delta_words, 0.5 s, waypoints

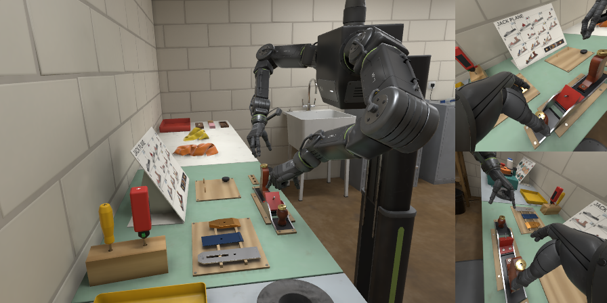R 131 319 1133, 27 94 -20, -60 0 -80, 81, tips 12 -10 103, 20 89 104, 5 89 106, -8 34 55, -18 33 49. L 162 366 888, 5 90 43, 99 0 -12, 57, tips 13 8 104, 13 -86 105, 5 -36 62, -9 -34 55, -18 -33 50. Base. Camera 1357, -1 27 96, 100 3 0

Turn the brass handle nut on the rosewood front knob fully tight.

R right 4 down 6 near 56 tipaway 2 ccw 15 tipleft 5t500500500i500500500m500500500r500500500l500500499 L right 1 down 13 near 1 tipaway 11 ccw 12 tipleft 1 close 32t500476500i500524500m500500501r500500500l500500500 B500500500
